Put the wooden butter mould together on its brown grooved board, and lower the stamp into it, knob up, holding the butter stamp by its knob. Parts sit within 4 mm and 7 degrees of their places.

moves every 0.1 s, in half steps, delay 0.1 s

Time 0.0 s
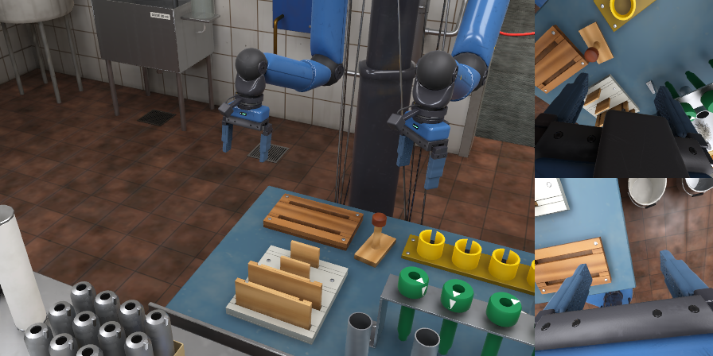C533 R486677545491599489410497543094e541644609 L580659493496600494535496406094e621629561

hold
B500500498
B501501492
B502503483
B503505475
B504506467
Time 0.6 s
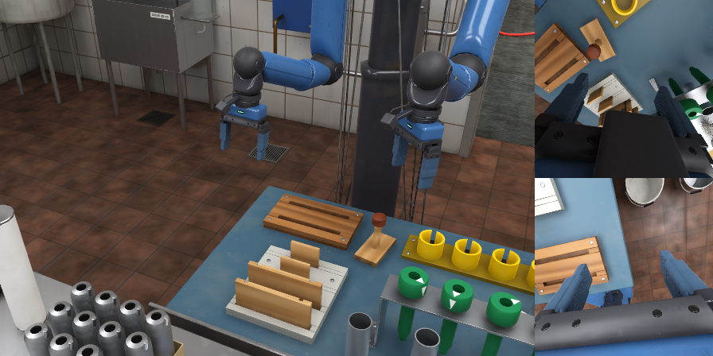C533 R484677548491599490411497546094e541644610 L576659493496600494532496405094e620629560

B505507460
B506509453
B507510447
B508510440
B509511435
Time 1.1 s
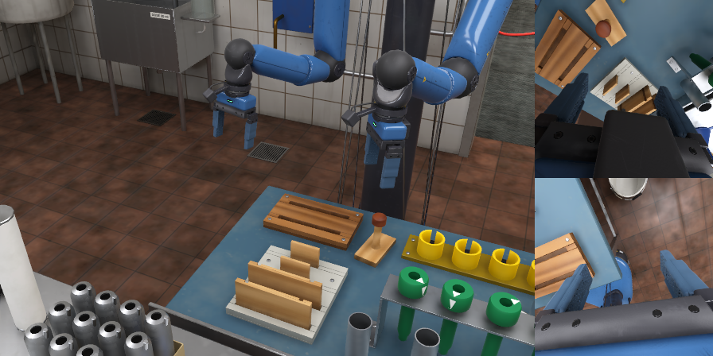C533 R477677565489599491421497561094e544644615 L558659495495600495514496401094e613629553

B509512430
B509513427
B510513424
B510513422
B510514420
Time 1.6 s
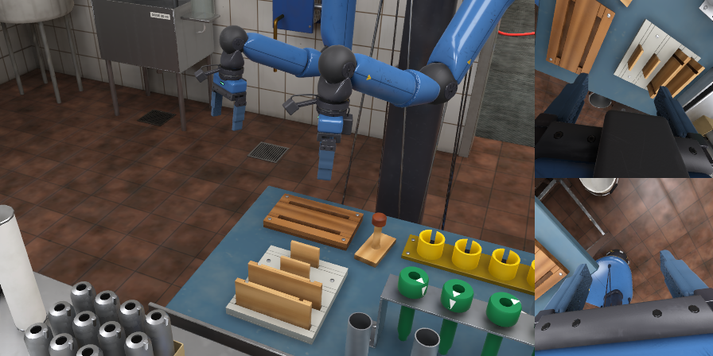C533 R471677594487599495441497581094e549644623 L529659504494600497486496401094e599629545

B511514420
B511514420
B510513421
B510513423
B510513426
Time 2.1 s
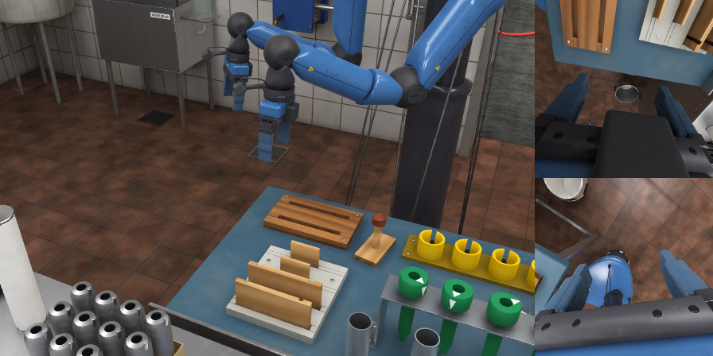C533 R475677627486599499469497595094e558644631 L502660523493600499457496410094e581629541

B509513430
B508511434
B508510439
B507510445
B506509451
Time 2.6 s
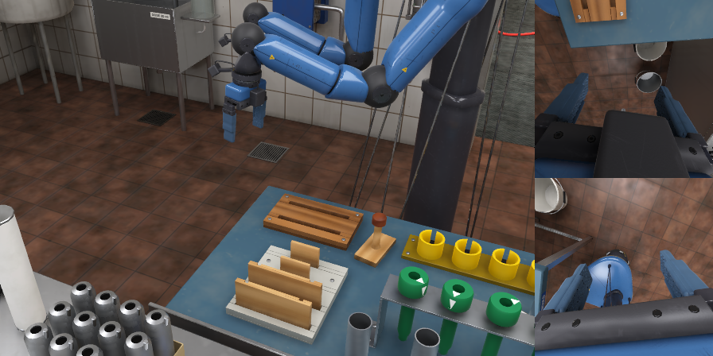C533 R485676652486599502494497600094e566644635 L485659545493600501435496424094e565629541

B505507458
B504506466
B503505473
B502503481
B502502490
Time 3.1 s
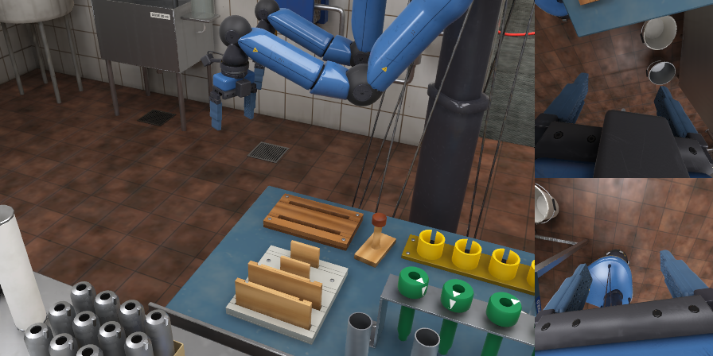C533 R493677664487599504508497600094e572644636 L478659558493600502425496434094e557629544

hold
hold
hold
hold
hold
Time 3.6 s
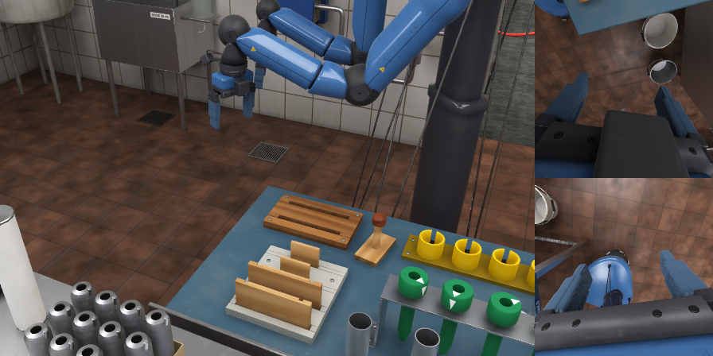C533 R494677665487599505509497600094e572644636 L478660559493600502425496435094e556629544

L503500493501500502460
L506500482501498502460
L513500459503494505460
L522498433506492510500
L530498407508488514460
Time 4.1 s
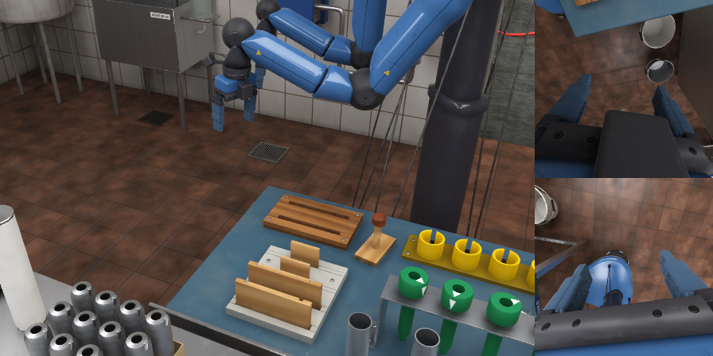C533 R493677665487599504509497600094e572644636 L480659552490599503427495432080e558630542

L534500390511486514460
L537500387512486516473
L537500387512486516500
L537506387512486516500
L536516385512486516500
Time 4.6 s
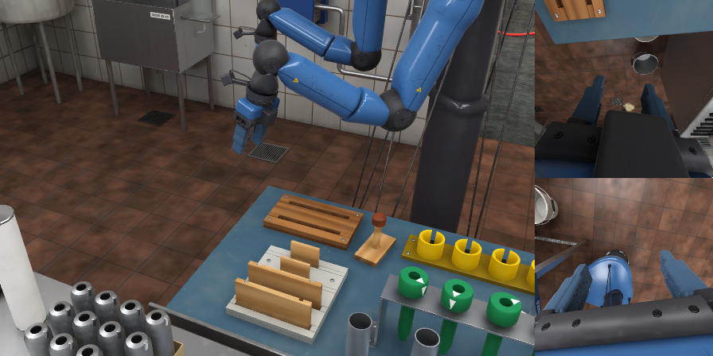C533 R494677665487599504509497600094e572644636 L489659522474596512437493423046e574638530

L536536385512486516500
L536556385514486515500
L537572387513486513500
L537580387513486513500
L534584390514486515500
